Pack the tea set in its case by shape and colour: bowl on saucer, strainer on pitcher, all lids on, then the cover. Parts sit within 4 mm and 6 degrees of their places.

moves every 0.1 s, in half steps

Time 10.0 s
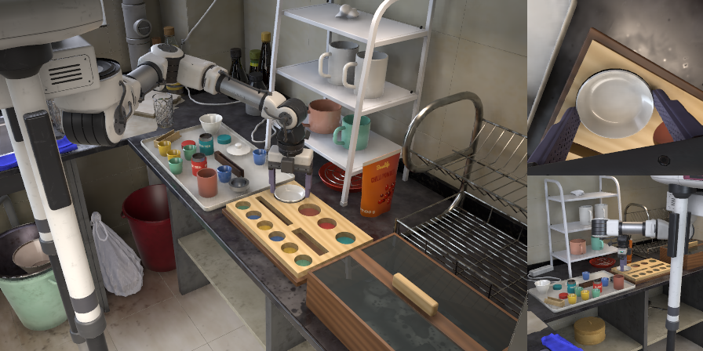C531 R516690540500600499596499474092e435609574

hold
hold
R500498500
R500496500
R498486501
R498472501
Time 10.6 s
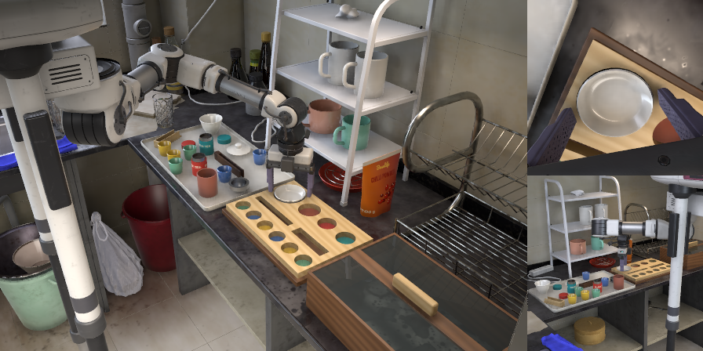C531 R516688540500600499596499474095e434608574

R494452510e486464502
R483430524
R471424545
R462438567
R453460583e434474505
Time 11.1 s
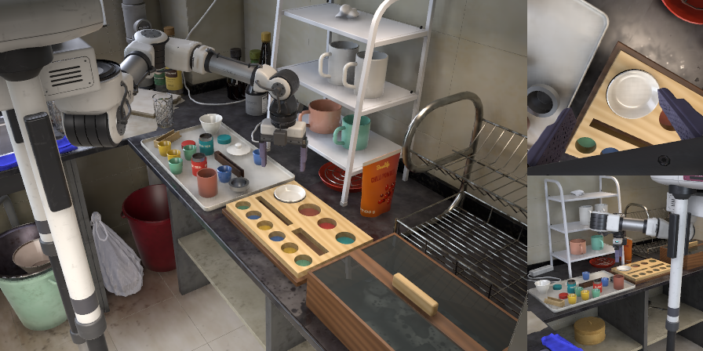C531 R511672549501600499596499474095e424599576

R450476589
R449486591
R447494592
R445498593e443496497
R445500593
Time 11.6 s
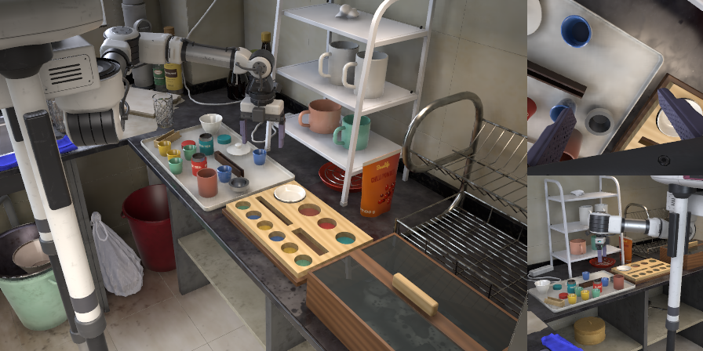C531 R497668574501600499596499474095e406597576

R448500594
R448500594e460504495
R447502592e469500495
R447500592e471500494
R447500592
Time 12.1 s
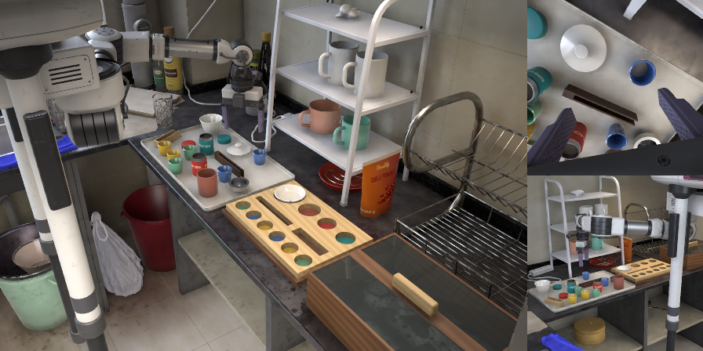C531 R483669599500600498596499474095e396598575

R446500595
R448500594e488504497
R447500592
R447500592503500501500
R447502592
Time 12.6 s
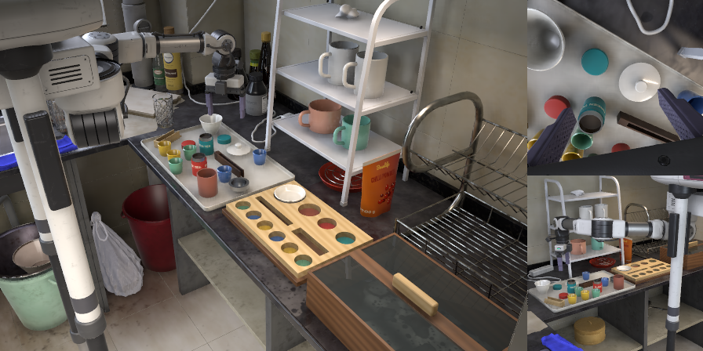C531 R468669624500600499596499474095e393601574

R449506591e518508505
R449512591e528510507
R456522583e531518505
R465536566
R478540542
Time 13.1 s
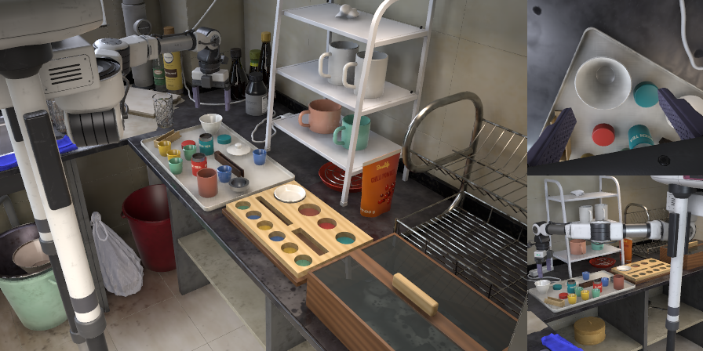C531 R456674647500600499596500474095e400606576

R491536518
R500526504
hold
hold
hold
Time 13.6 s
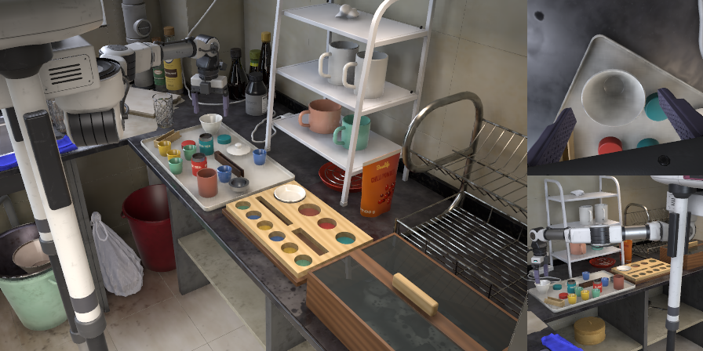C531 R454679649500600499596500474095e402609576

hold
R497514499
R496528500
R497534499
R500532500
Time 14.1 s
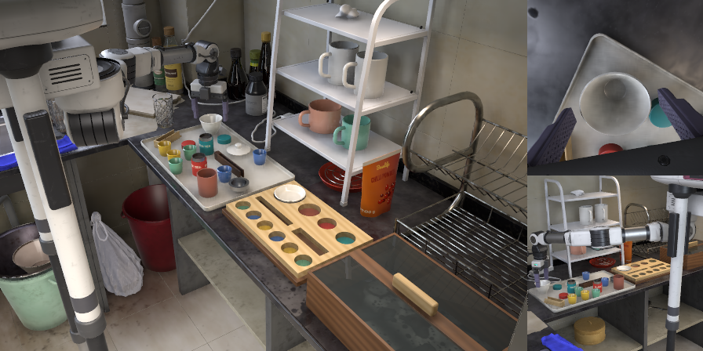C531 R454685649500600499596500474095e402612576

R500526500
R500518500
R500508500
hold
hold
R500500500499500498460
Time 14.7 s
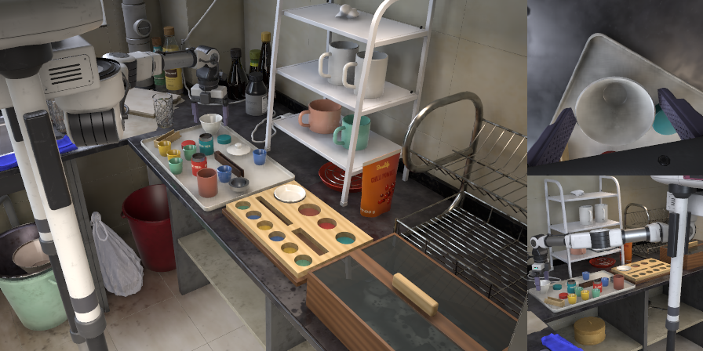C531 R454688649500600499596500474095e403614576

R500500500499500498460
R500500500500500500460
hold
R500500500500500500460
R500500500500500500460
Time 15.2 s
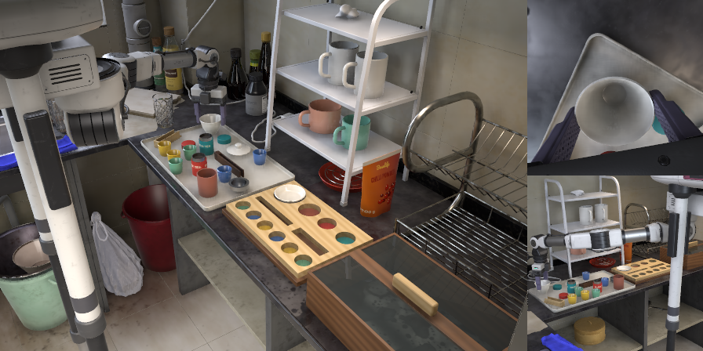C531 R454688649500600499596500474077e403614576

R500500500500500500490
R500500500500500500490
R500500500500500500490
R500498500
R500494500
R500478500
R503460496e494472501
R509436482e482456500
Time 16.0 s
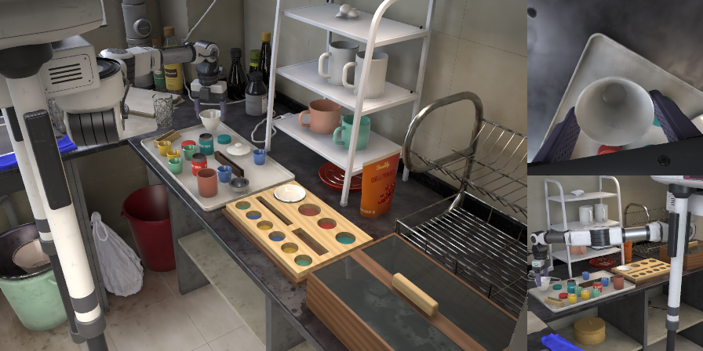C531 R454682648500600499596500474077e402611576

R517420467e471452494
R530424443e465452492
R542442426
R549462414
R551476409e479478493
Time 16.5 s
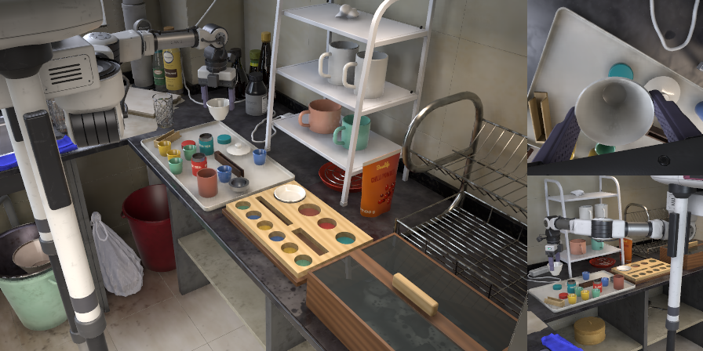C531 R464666631500600500596500474077e394600575

R554488405e489482496
R554496405e496486497
R556500404e504490500
R556502404e512496503
R557500406e520494504
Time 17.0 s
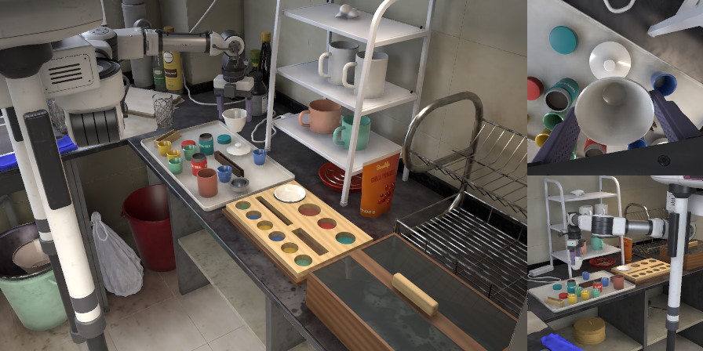C531 R479665605500600500597500474077e393597574

R555500407e524492504
R554500405e531492505
R554500405500500500500e538494506
R555500407e543496506
R555498407e549496505
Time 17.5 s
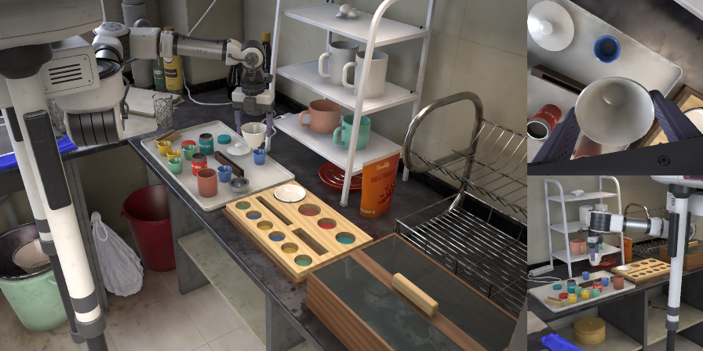C531 R494665579500600500597500474077e402595575

R554498405e555498504
R554500405e559496503
R554502405e567500501
R555506407e572502498
R553512408e573504496
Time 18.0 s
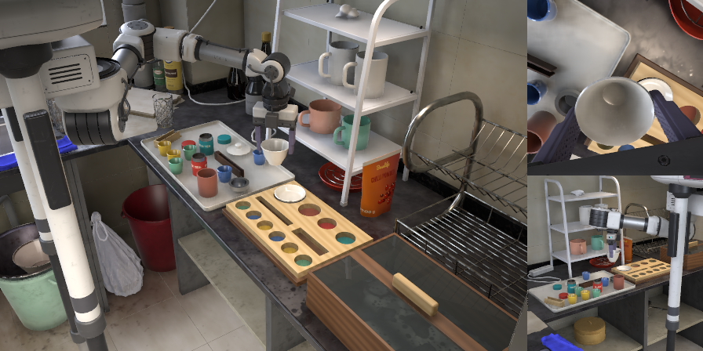C531 R508666554500600500597500474077e419594576

R550522411e576508492
R541534429
R531546449500500500500
R516544474
R505534491
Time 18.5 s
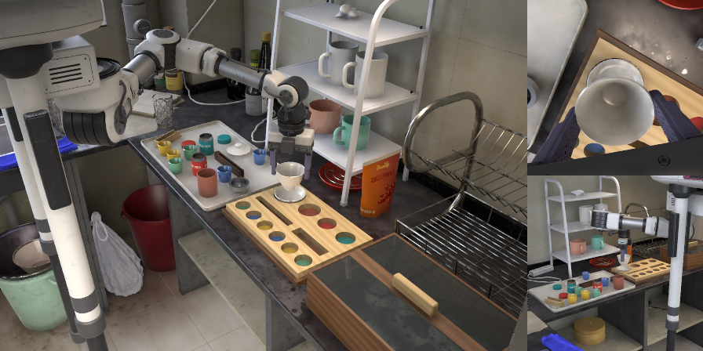C531 R516676539500600500597500474077e434599574

R500516500
hold
R500500500
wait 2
R500504500
R500508500
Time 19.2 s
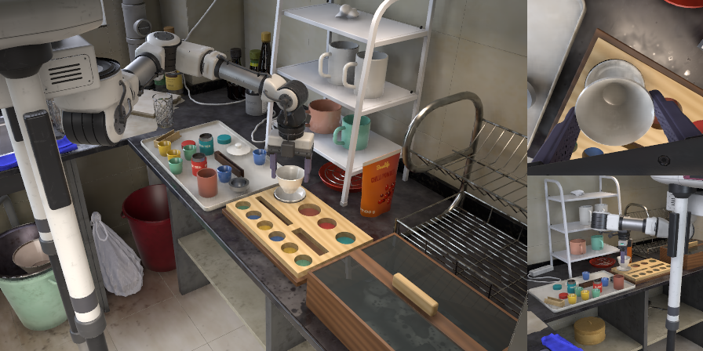C531 R516678539500600500597500474077e434601574

R501510502498500501500
R501510502
R500508500
R500508500
R500510500
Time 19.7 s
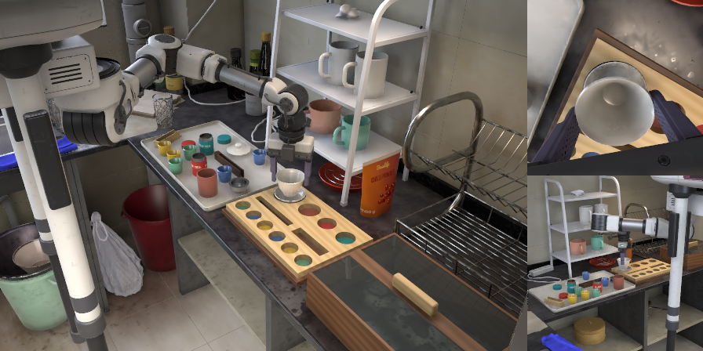C531 R516681540500600499597500474077e434603574

R500510500
R500510500
R500510500e500496500
R500510500e500496500
R500508500
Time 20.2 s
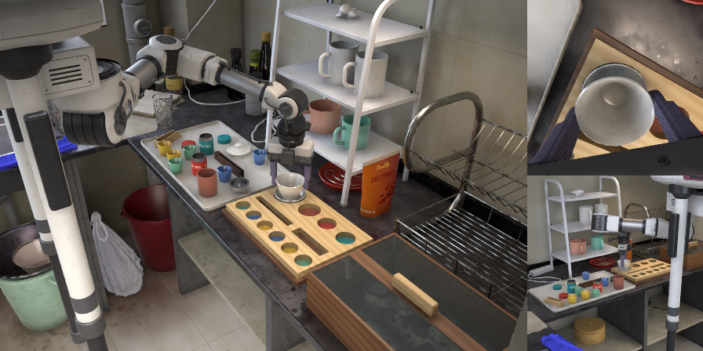C531 R516684539500600499597500474077e435603574

hold
hold
R500502500500500500512
hold
hold
hold
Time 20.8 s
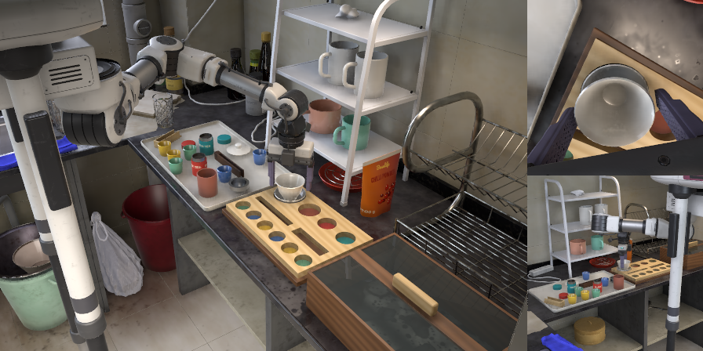C531 R516684539500600499597500474089e435604574

hold
R500496500
R498492501
R498480501
R494464501
R475442503
